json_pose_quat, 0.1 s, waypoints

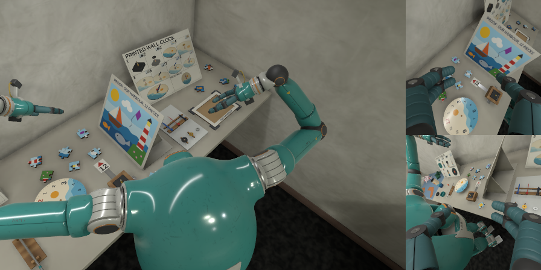R 299 -159 398, 14 81 -57, 75 -46 -48, 74, tips 0 -51 146, 12 40 142, -12 40 142. L 421 411 381, 51 -39 -77, -42 -89 17, 74, tips 0 51 146, 12 -40 142, -12 -40 142. Base. Camera -297 113 1077, 56 -22 -80, -28 -96 7
{"right": {"position": [0.299, -0.159, 0.398], "rotation": [0.395, -0.819, -0.337, -0.245], "gripper": 0.074, "thumb": [0.000, -0.051, 0.146], "index": [0.012, 0.040, 0.142], "middle": [-0.012, 0.040, 0.142]}, "left": {"position": [0.421, 0.411, 0.381], "rotation": [0.154, 0.923, -0.179, 0.305], "gripper": 0.074, "thumb": [0.000, 0.051, 0.146], "index": [0.012, -0.040, 0.142], "middle": [-0.012, -0.040, 0.142]}, "base": [0.000, 0.000, 0.000]}

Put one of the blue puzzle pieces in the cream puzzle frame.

{"right": {"position": [0.292, -0.106, 0.343], "rotation": [0.333, -0.899, -0.238, -0.154], "gripper": 0.056, "thumb": [0.000, -0.039, 0.137], "index": [0.012, 0.032, 0.132], "middle": [-0.012, 0.032, 0.132]}, "left": {"position": [0.440, 0.456, 0.301], "rotation": [0.060, 0.958, -0.129, 0.251], "gripper": 0.056, "thumb": [0.000, 0.039, 0.138], "index": [0.012, -0.032, 0.132], "middle": [-0.012, -0.032, 0.132]}, "base": [0.001, 0.000, 0.000]}
